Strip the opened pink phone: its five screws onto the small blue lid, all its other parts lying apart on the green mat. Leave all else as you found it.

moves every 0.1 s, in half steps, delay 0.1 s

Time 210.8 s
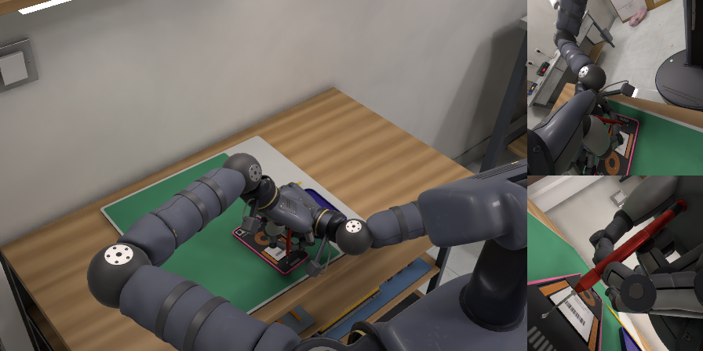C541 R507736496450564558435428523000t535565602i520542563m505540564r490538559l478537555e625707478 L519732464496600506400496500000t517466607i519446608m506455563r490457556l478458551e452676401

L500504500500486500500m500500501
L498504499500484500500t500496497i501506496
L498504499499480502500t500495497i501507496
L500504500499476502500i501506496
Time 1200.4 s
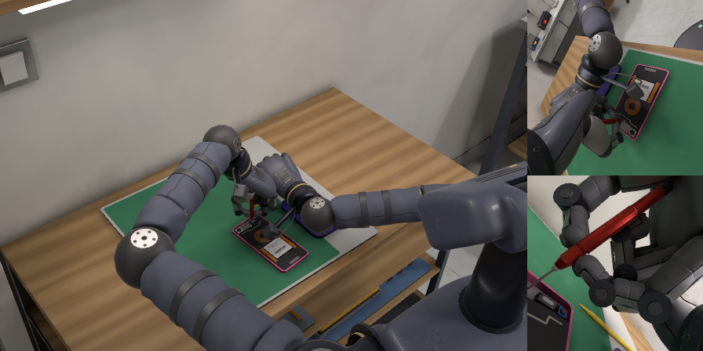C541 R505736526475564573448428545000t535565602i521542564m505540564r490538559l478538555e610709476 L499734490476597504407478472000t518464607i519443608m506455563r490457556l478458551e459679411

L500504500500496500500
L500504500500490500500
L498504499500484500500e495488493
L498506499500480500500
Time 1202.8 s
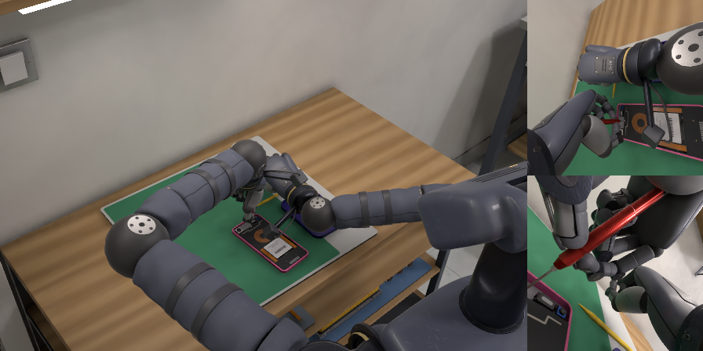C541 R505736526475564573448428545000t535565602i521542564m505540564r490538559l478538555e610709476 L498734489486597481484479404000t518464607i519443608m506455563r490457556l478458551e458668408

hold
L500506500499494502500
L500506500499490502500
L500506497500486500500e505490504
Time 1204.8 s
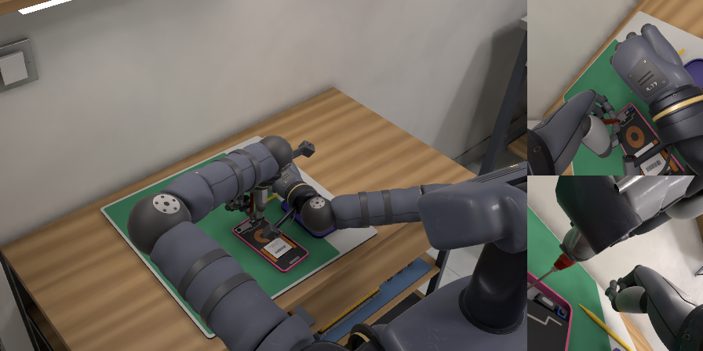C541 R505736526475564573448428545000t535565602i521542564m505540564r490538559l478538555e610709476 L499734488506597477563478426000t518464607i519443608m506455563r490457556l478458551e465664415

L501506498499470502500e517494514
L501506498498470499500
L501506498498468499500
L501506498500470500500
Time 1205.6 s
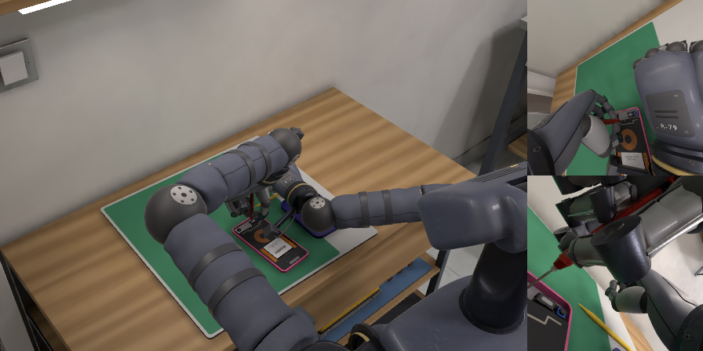C541 R505736526475564573448428545000t535565602i521542564m505540564r490538559l478538555e610709476 L499734488516597481590478462000t518464607i519443608m506455563r490457556l478458551e471664420

L501506498500468500500
L503506500500468500500
L503506500497470500500e517498511
L501506498497470500500
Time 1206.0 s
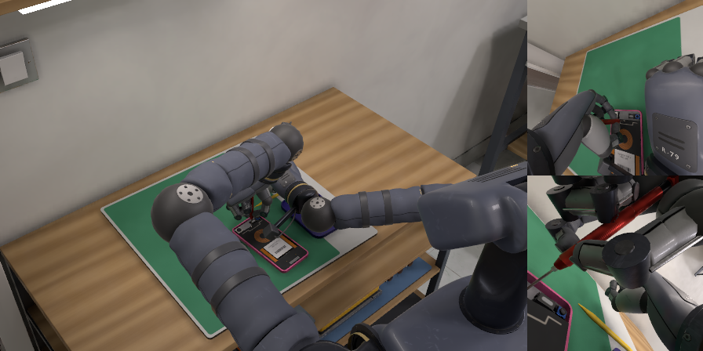C541 R505736526475564573448428545000t535565602i521542564m505540564r490538559l478538555e610709476 L499734488519597486596478483000t518464607i519443608m506455563r490457556l478458551e473665422

L501506498500470500500
L501506498500470500500
L501506498498470499500
L503506500498468499500
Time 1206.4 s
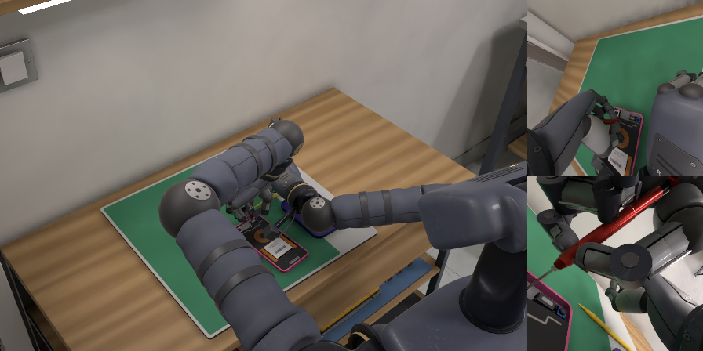C541 R505736526475564573448428545000t535565602i521542564m505540564r490538559l478538555e610708476 L500734488522597491597478508000t518464607i519443608m506455563r490457556l478458551e476666424

L503506500498470499500
L501506498500478500500
L501506498500484500500
hold
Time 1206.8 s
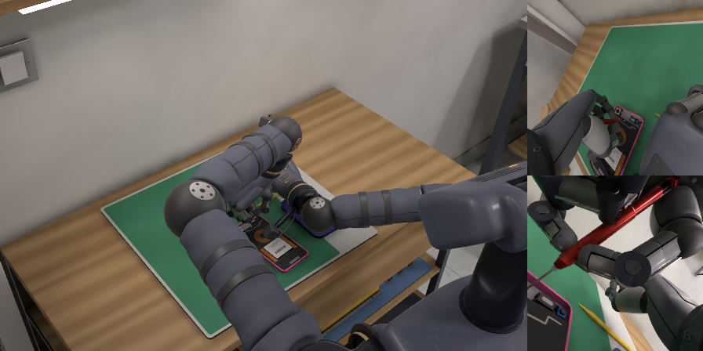C541 R505736526475564573448428545000t535565602i521542564m505540564r490538559l478538555e610708476 L500734488524597495595478523000t518464607i519443608m506455563r490457556l478458551e477667425

L502506501497496500500
hold
L501506498
hold
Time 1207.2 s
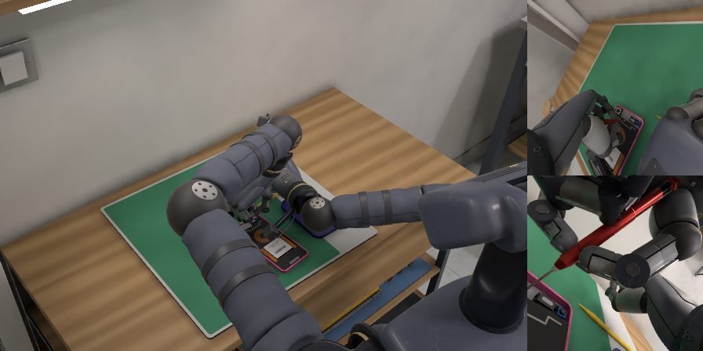C541 R505736526475564573448428545000t535565602i521542564m505540564r490538559l478538555e610708476 L500734488524597495594479527000t518464607i519443608m506455563r490457556l478458551e478667426

hold
hold
L500502500
L500498500500504500500
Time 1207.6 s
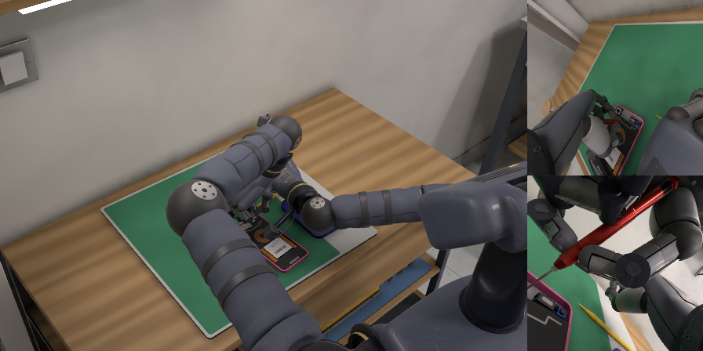C541 R505736526475564573448428545000t535565602i521542564m505540564r490538559l478538555e610708476 L500734488524597495594479527000t518464607i519443608m506455563r490457556l478458551e478667426

L500496500500516500500
L498494499500530500500
L497494500500550500500
L497496500500570500500e477484481
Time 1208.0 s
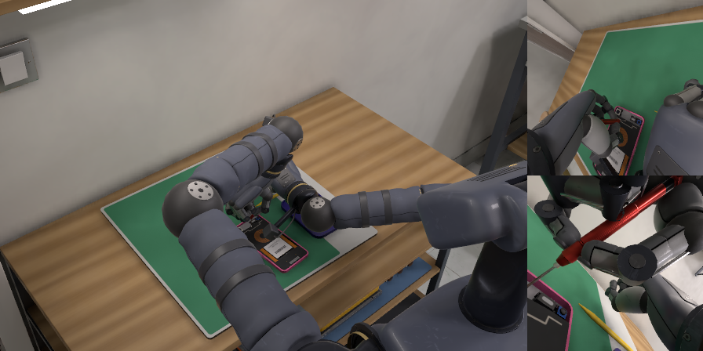C541 R505736526475564573448428545000t535565602i521542564m505540564r490538559l478538555e610708476 L500733487522597491597479511000t518464607i519443608m506455563r490457556l478458551e477667425

L499498502500586500500
L499498502500594500500e464484468
L497498503500598500500
L497500503500598500500
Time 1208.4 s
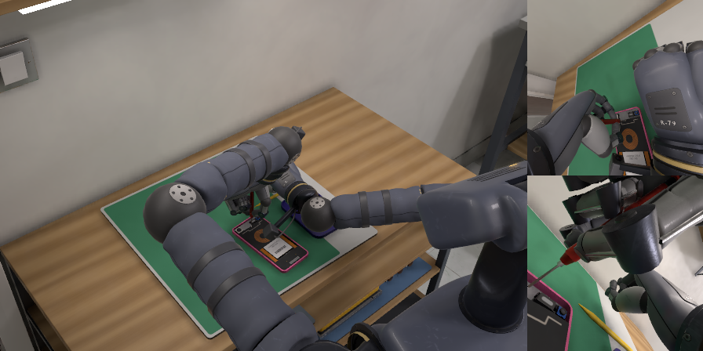C541 R505736526475564573448428545000t535565602i521542564m505540564r490538559l478538555e610708476 L499733488512597479583478449000t518464607i519443608m506455563r490457556l478458551e471663420

L499500502500598500500e461506465
L500500503500598500500
L500500503500598500500
L500500503498598499500e472516471
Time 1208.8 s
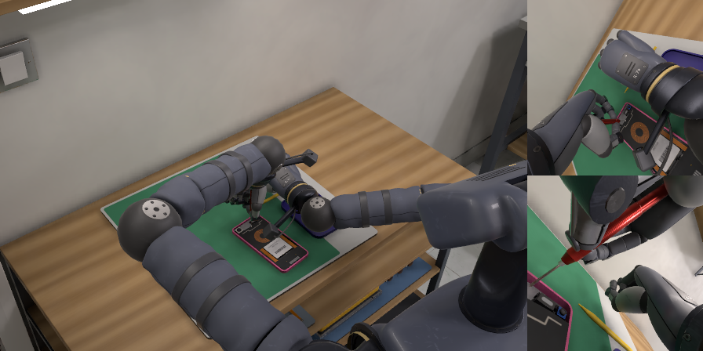C541 R505736526475564573448428545000t535565602i521542564m505540564r490538559l478538555e610708476 L498733488494597476527478406000t518464607i519443608m506455563r490457556l478458551e462664412

L500498503501598498500
L500500503501598498500
L502500501500598500500
L503500503500598500500e501526506
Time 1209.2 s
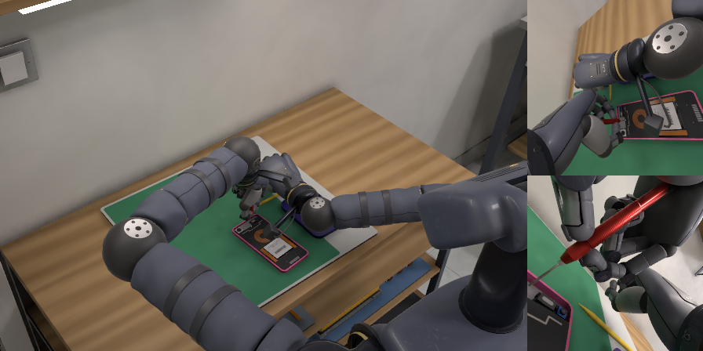C541 R505736526475564573448428545000t535565602i521542564m505540564r490538559l478538555e610708476 L498733489480597486456478413000t518464607i519443608m506455563r490457556l478458551e457669407

L503502503500600500500
L504500501500598500500
L503502500500588500500
L503502500502574501500
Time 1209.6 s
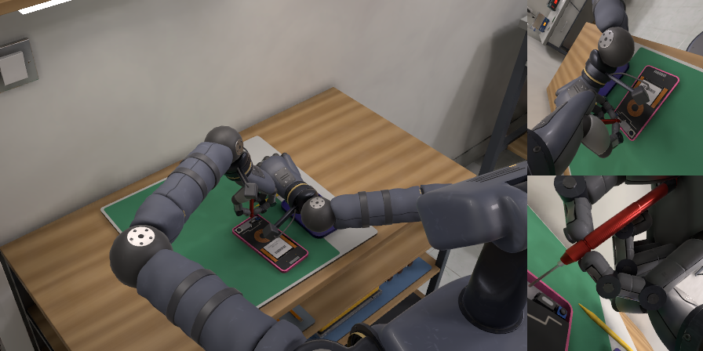C541 R505736526475564573448428545000t535565602i521542564m505540564r490538559l478538555e610709476 L498733490476597502409478464000t518464607i519443608m506455563r490457556l478458551e458676410

L503502500500554500500e519506521
L501502498500534500500
L500502500500516500500
L500502500500502500500
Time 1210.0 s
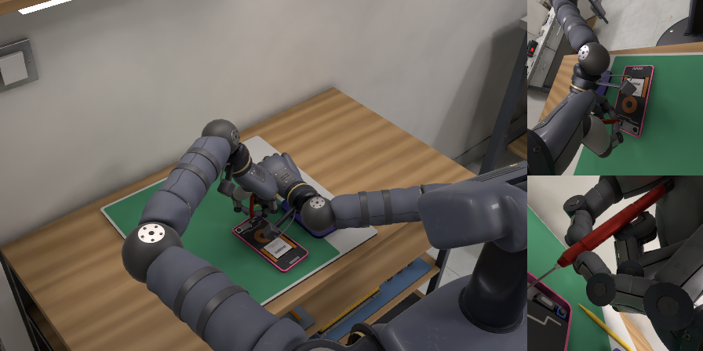C541 R505736526475564573448428545000t535565602i521542564m505540564r490538559l478538555e610708476 L499734490478597511402478497000t518464607i519443608m506455563r490457556l478458551e462679414

L500502500500492500500
L498502499500490500500
L498500499500488500500
L500500500500486500500
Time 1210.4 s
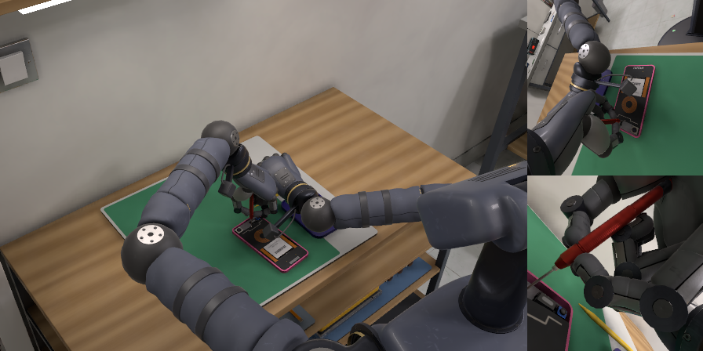C541 R505736526475564573448428545000t535565602i521542564m505540564r490538559l478538555e610708476 L499734490478597510403479493000t518464607i519443608m506455563r490457556l478458551e461679413

L500502500500486500500
L500502500500488500500
L500502500500488500500
L500502500500490500500
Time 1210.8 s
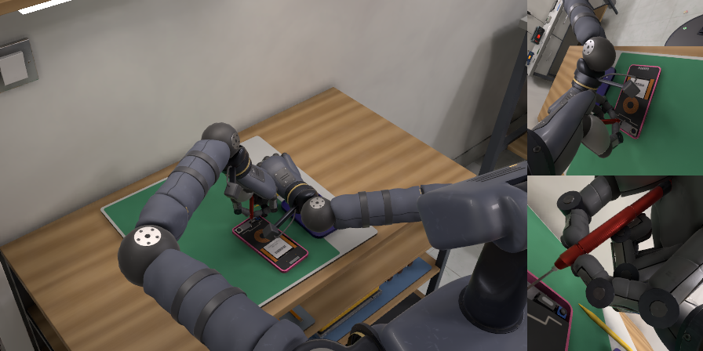C541 R505736526475564573448428545000t535565602i521542564m505540564r490538559l478538555e610708476 L499734490477597507404479483000t518464607i519443608m506455563r490457556l478458551e460679412

hold
hold
hold
hold
